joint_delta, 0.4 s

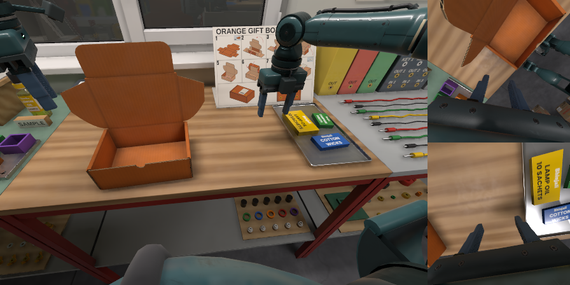R joints 121 52 -123 88 109 -84 38, 499 -328 913, 0 0 -100, -13 -99 0, 68. L joints 116 34 -98 75 111 -100 -32, 521 198 1028, 0 -4 -100, -96 -28 1, 42. Torso joints 276. Base. Camera 109 -24 1210, 70 -21 -68, -29 -96 0

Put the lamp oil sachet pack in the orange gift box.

R478534486368487483343512 L465375510232469462163506 B500500500
